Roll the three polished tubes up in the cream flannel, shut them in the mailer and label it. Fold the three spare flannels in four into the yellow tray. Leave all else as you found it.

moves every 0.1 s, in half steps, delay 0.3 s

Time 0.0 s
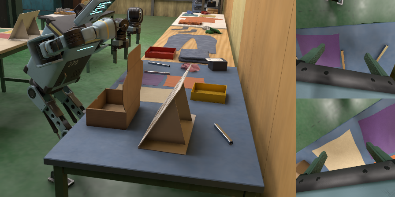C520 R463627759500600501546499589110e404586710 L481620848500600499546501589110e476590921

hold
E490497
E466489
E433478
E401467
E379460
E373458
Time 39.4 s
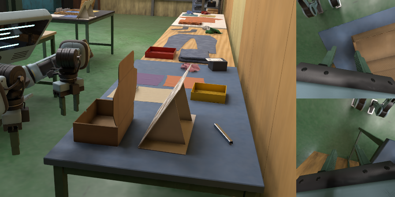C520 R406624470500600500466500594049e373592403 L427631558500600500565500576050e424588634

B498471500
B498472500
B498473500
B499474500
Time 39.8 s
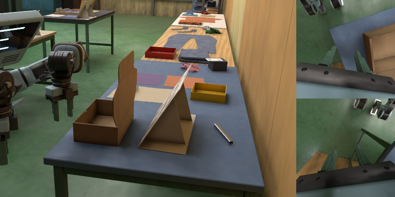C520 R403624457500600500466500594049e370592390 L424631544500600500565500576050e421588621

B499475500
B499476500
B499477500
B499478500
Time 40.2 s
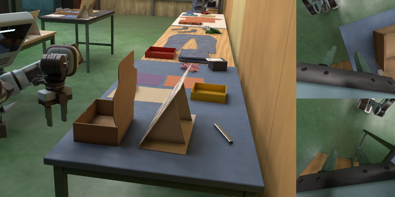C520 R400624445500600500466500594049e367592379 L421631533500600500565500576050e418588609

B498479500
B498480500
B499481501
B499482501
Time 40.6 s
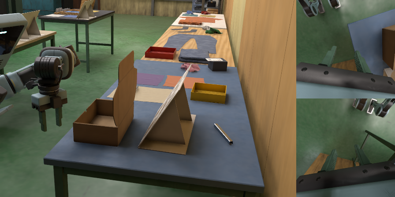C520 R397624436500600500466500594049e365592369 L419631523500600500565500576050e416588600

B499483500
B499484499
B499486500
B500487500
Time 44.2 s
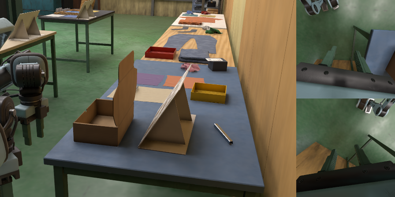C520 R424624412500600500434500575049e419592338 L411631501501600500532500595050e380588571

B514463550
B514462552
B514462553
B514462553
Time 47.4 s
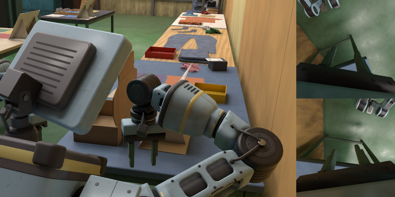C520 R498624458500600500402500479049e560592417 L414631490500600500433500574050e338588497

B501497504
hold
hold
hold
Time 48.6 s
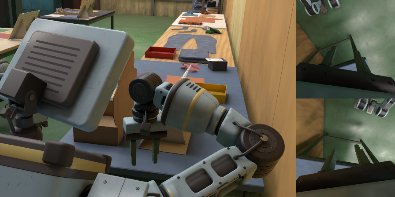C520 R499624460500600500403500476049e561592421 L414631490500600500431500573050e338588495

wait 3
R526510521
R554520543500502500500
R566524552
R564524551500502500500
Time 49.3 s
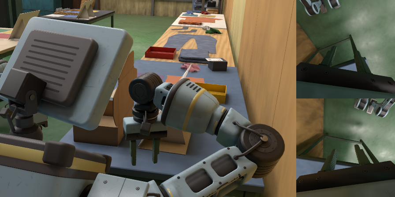C520 R499624460500600501403500476049e562594420 L414631490500600500431500573050e338588495

R563524549
R563524549502502499500
R563524549502504499500e503512498
R562522552e499508506
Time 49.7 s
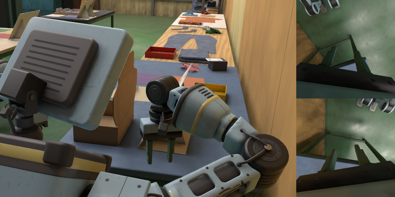C520 R513630472500600500402500478049e565600418 L414631490500600500431500573050e338588495

R562522552500502500500e498510508
R561522551500502500500e496508512
R563524549
R564522551502502499500
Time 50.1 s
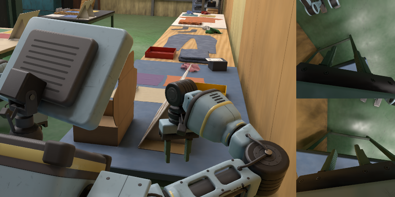C520 R527635483500600500402500480049e565602419 L414631490500600500431500573050e338588495

R562522552
R561524551501502497497
R561524551
R562522552502504499500
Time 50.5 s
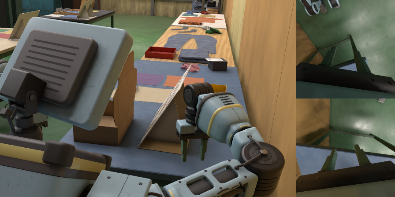C520 R541640494499600500402499482049e563605423 L414631490500600500431500573050e338588495

R562522552
R557520548500502500500
R535512530e482494527
R511502512502500499500
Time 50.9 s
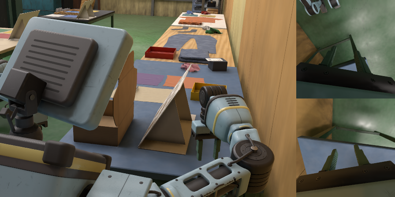C520 R555645505500600500401500484046e559607431 L414631490500600500431500573050e338588495

hold
hold
R500500500
hold
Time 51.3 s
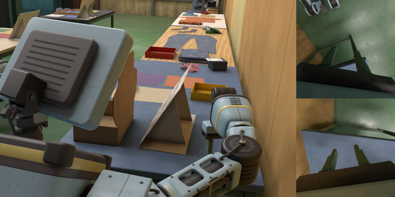C520 R561648510500600500401500484046e557606434 L414631490500600500431500573050e338588495

B503500500
B510500500
B521500500
B532500500
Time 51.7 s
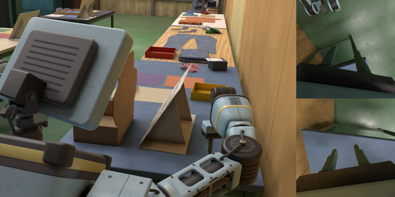C520 R562647511500600500401500484046e557606435 L414631490501600500431500573050e338588496

B542500500
B551500500
B557500500
B561500500
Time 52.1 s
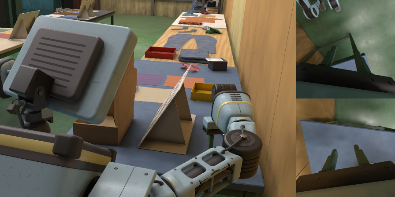C520 R565647523500600500401500484046e561606447 L418631503501600500431500573050e342588508

B564499500
B565499500
B564500500
B560500500
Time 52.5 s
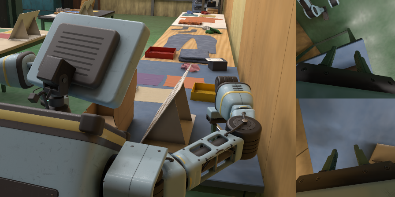C520 R573648549500600500401500484046e569606473 L426631529501600500431500573050e350588534

B555500500
B548500500
B540500500
B530500500
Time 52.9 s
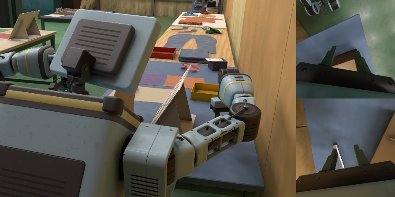C520 R581648575500600500401500484046e577606499 L434631555500600500431500573050e358588560

B519500500
B508500500
hold
hold
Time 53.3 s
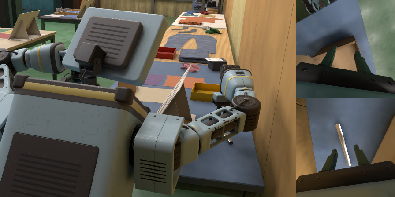C520 R585648589500600500401500484046e581606512 L438632569500600500431500573050e362588573

hold
hold
hold
hold
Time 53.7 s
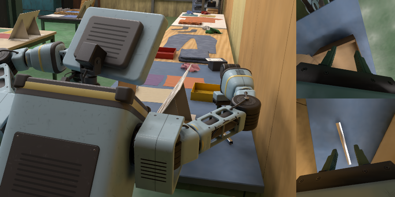C520 R585647588500600500401500484046e581606512 L438631568500600500431500573050e362588573

R502514511
R505528521500498500497
R505532525
R505530521500498500497
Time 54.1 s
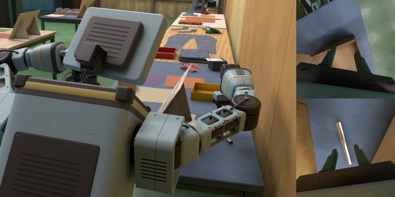C520 R586649589500600500401500484046e580606513 L438631568500600500431500573050e362588573

R505528514
R502526511
R502526506
R499526503
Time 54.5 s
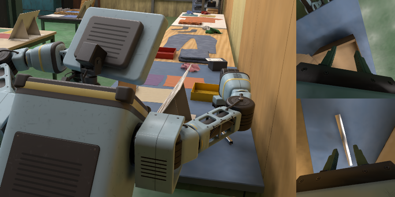C520 R587656594499600500402499483042e577609518 L438631568500600500431500573050e362588573

R500524500
R500522500
R501520502
R501518502
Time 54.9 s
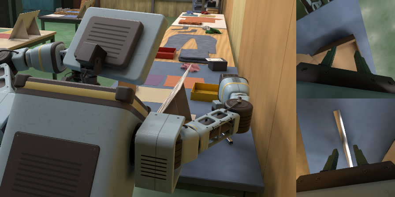C520 R587661595500600500402500483042e577612518 L438631568500600500431500573050e362588573

R500512500
hold
hold
hold
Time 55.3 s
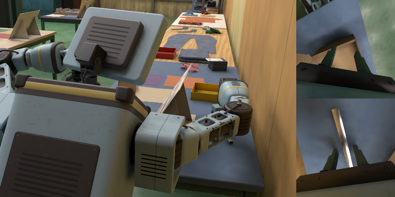C520 R587665595500600500401500483042e577614518 L438631568500600500431500573050e362588573

R500500500500500500496
hold
R500500500500500500496
hold
R500500500500500500496
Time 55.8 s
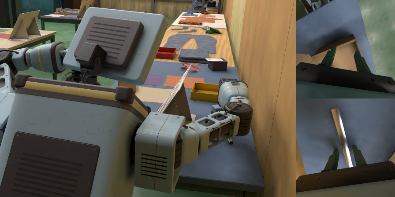C520 R587665595500600500401500483038e577614518 L438631568500600500431500573050e362588573

hold
R500500500500500500496
hold
R500500500500500500496
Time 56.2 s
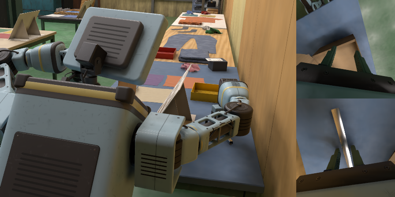C520 R587665595500600500401500483030e577614518 L438631568500600500431500573050e362588573

hold
R500500500500500500496
hold
R500500500500500500496
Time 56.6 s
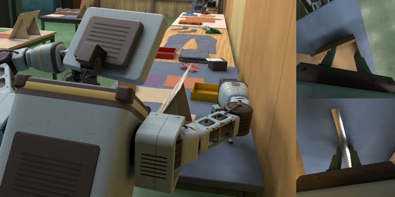C520 R587665595500600500401500483022e577614518 L438631568500600500431500573050e362588573

hold
R500500500500500500496
hold
R500500500500500500496
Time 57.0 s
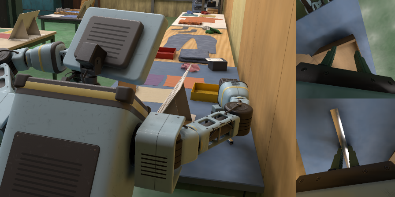C520 R587665595500600500401500483016e577614518 L438631568500600500431500573050e362588573

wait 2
R500486500
R501472497
R499464496
R500462493
R499458488e506474491
R498454482
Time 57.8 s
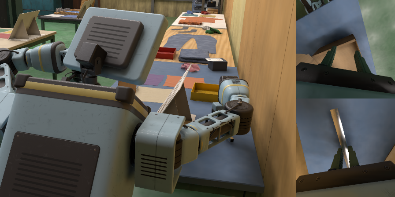C520 R587660594500600500401500483016e577612518 L438631568500600500431500573050e362588573

R496450473
R496450469
R498468479
hold
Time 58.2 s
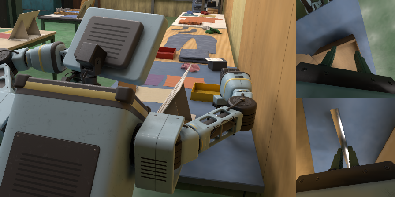C520 R586650590500600500402500483016e580607514 L438631568500600500431500573050e362588573

R498500501
hold
hold
hold
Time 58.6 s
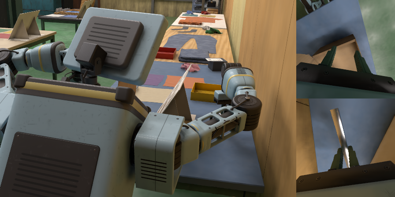C520 R586646588500600500402500483016e581606512 L438631568500600500431500573050e362588573

B497500500
B489500500
B478501500
B467502501
R498494494502500499500 B456502501
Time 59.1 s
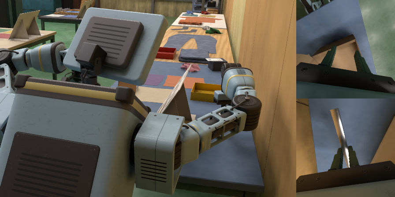C520 R586647587500600500402499483016e581606510 L437632567500600500431500573050e361588572

B448502500
B442503500
B438503501
B437503501
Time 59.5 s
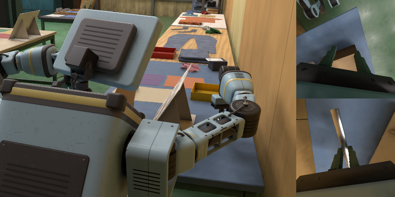C520 R579646569500600500402500482016e575606493 L431631550500600500431500572050e355588554

B437503501
B439503501
B443502501
B449502500
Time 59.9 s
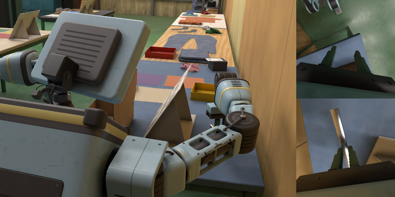C520 R570646543500600500402500482016e565606467 L421631523500600500431500572050e345588528

B457502500
B467502501
B478501501
B489501500
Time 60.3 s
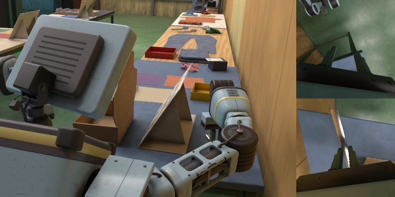C520 R562646521500600501402500482016e557606445 L413631501501600500431500572050e338588506

hold
hold
hold
hold
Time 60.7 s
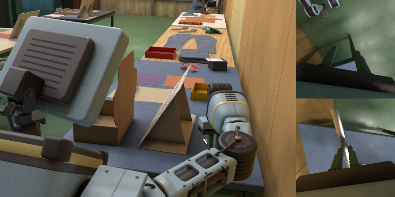C520 R559646515500600500402500482016e555606439 L411631495501600500431500572050e335588500

hold
hold
hold
R470494484500490500500
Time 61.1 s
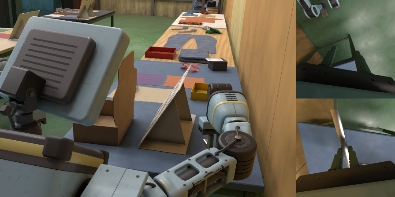C520 R560646516500600500402500482016e555606440 L411631495500600500431500572050e335588500

R442490467500480500500
R433486461500476500500
R431486462498476501500
R431488462498476501500
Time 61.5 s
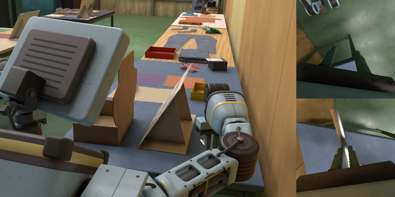C520 R555646513500600500403500477016e556606438 L411631496500600500431500572050e335588500

R433488461498476501500
R433488461498474501500e506492487
R431486462500474500500e503488491
R431488462500476500500e501490494
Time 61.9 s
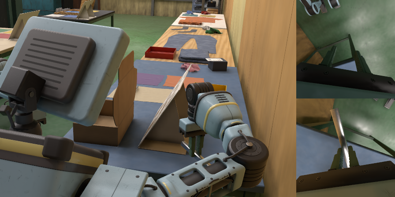C520 R538642504500600500410500457016e560606432 L411631495500600500431500572050e335588500

R432488464498476501500
R434488462498476501500
R432486464498476501500
R431486462498476501500
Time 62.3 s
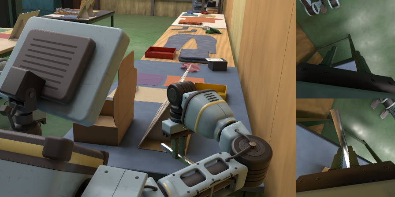C520 R523640495501600500419501441016e561604430 L411631495500600500431500572050e335588500

R434488462500476500500
R434488462501476502500
R432488464498476501500
R432486464498476501500e485480520
